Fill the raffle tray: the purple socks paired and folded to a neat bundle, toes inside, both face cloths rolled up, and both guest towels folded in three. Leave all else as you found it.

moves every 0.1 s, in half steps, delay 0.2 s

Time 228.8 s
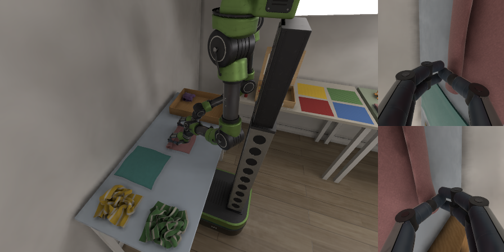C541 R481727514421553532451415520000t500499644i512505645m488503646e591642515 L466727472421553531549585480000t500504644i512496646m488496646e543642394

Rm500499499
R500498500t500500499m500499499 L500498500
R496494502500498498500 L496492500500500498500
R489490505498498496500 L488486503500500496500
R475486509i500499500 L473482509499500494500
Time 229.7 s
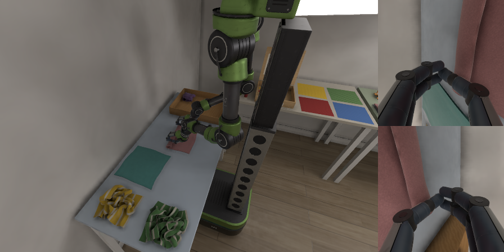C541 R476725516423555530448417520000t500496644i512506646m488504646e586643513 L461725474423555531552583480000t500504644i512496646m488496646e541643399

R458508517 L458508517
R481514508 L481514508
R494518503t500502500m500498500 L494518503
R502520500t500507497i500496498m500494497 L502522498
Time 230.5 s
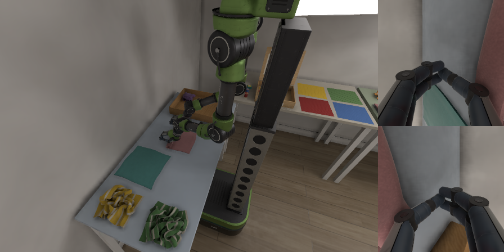C541 R466730520423556531448417521000t500499643i512505645m488503646e576643512 L451729478423556531552583480000t500504644i512497646m488496646e535643407

Lt500488494i500511495
hold
hold
R508500497 L506498497
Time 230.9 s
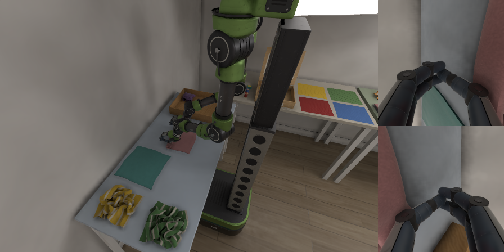C541 R466730520423556530448417521000t500500643i512505645m488503646e576643512 L451729478423556531552583480000t500502643i512498646m488498645e535643407

R512500497 L511500495
R521500494 L521500492
R527498491 L527500489
R533498488 L533498488
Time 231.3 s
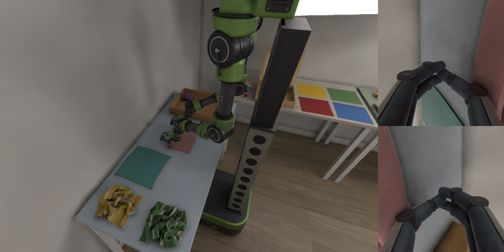C541 R467730520423556530448417521000t500500643i512505645m488503646e577643512 L452730477423556531552583480000t500502643i512498646m488498645e536643406

R533498486 L535500486498500500500
R533500486 L533500488
R533500488 L533500486
R531500488500500502500 L533500486
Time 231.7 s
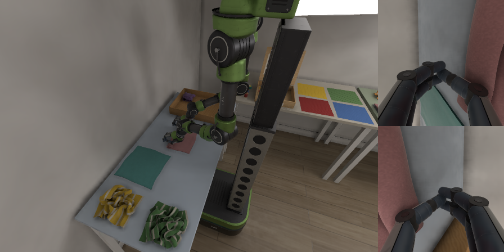C541 R473730518423556530448417521000t500500643i512505645m488503646e582643512 L458730475423556530552583479000t500502643i512498646m488498645e539643402

R533500488 L533498486
R533498488 L533500486
R533498488 L533500488
R529500489 L527500491
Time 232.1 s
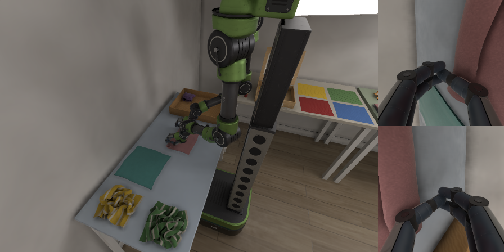C541 R478730516423556531448417521000t500500643i512505645m488503646e587643513 L463730473423556530552583479000t500502643i512498646m488498645e541643398

R521500492 L521500492
L513500494
hold
hold
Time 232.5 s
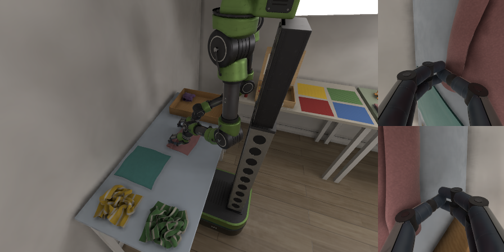C541 R482730514423556531448417520000t500500643i512505645m488503646e590642514 L467730472423556530552583479000t500502643i512498646m488498645e542642396

hold
R500488500500500496500i500492496m500489495 L500488500498500496500m500508496
R500476500497500490500t500501498i500500499m500499498 L500476498497500490500t500499498i500501498m500499499
R498464500494500485500t500482502i500516501m500515500 L498466498494502485500t500518502i500482501m500485501
R498460498489502477500t500474503i500526502m500528501 L498464498492502479500t500524502i500475501m500478501
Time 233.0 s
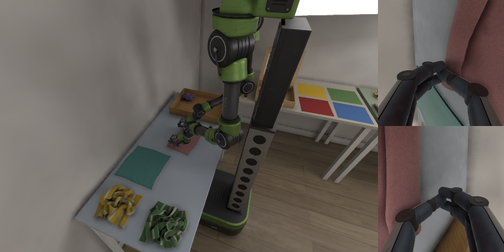C541 R482729514423557530447418521000t500500643i512505645m488503646e590642514 L467729472424557530553582479000t500502643i512498646m488497645e543642395

R498466498487504471500t500471503i500524502 L496470500487504473500t500528502m500473501
R500476498484506468500t500481501i500516501m500518501 L496478500484506470500t500518501i500481500m500481501
R502486500484506468500i500507500m500508500 L496486500484506466500i500489500
R506490497484508466500 L494488503484508466500t500504500
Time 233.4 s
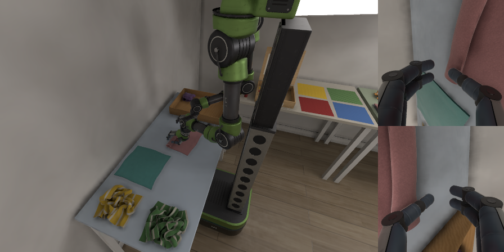C541 R482724514432568527437427526038t500472646i512528647m488528647e588643513 L467724471432568528563573473035t500528645i512476647m488474646e543642398

R508490497484508466500 L496490502484508466500
R511490495484508466500 L496490500482508466500
R515492494482508466500 L496492500482508466500
R517492494482508466500 L494492501482508466500
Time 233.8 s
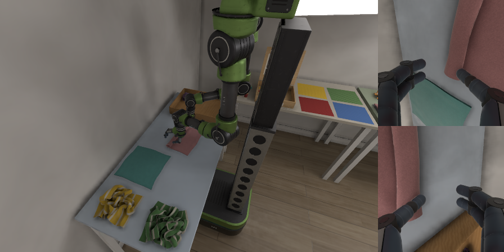C541 R483722514449583523425444536049t500466646i512533647m488533647e580643512 L466722472449583523574556464049t500534645i512467647m488468647e537643405

R519494494482508464500 L494494501482508464500
R521494494484508464500 L494494501482508464500
R523496493484508464500 L496494502482508466500
R525496491484508466500 L496496502484508468500
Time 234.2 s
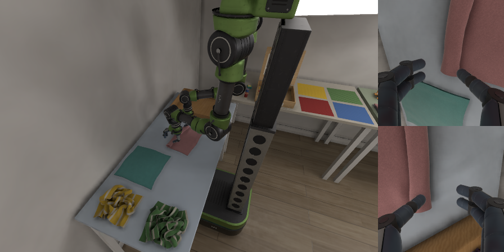C541 R486722513468593515418464544049t500466646i512533647m488533647e573643512 L466722471468593516582536455049t500534645i512467647m488467647e529643414

R523498493487508471500 L498496502489506475500
R519498494489506477500 L498496500494504483500
R513498494
hold
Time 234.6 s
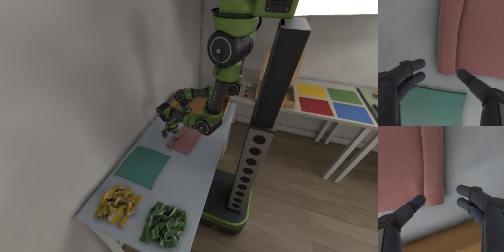C541 R490721511487599507415485551049t500466646i512533647m488533647e566643512 L465721472486599509584517449049t500534645i512467647m488467647e521642421

hold
hold
hold
R502498500
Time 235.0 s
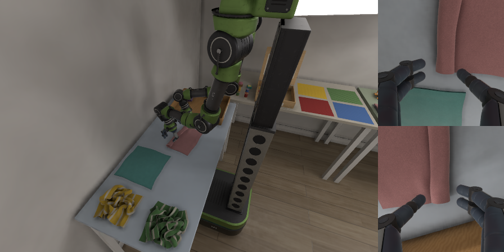C541 R492721511491599506415489552049t500466646i512533647m488533647e565643512 L465721472488599508584514448049t500534645i512467647m488467647e520642421

R502488500e498490500 L502490500e498490502
R502474500e498476500 L502476500e498476502
R502464500e496462500 L502462498e498462502
R502464500e496462500 L502464498e498462502
R502476500 L502476498
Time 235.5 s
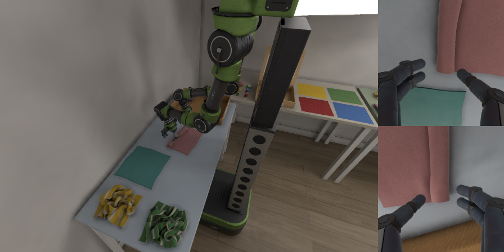C541 R491719511491599506415489552049t500466646i512533647m488533647e566640512 L465719472488599508584514448049t500534645i512467647m488467647e520639421

hold
hold
hold
L502498500
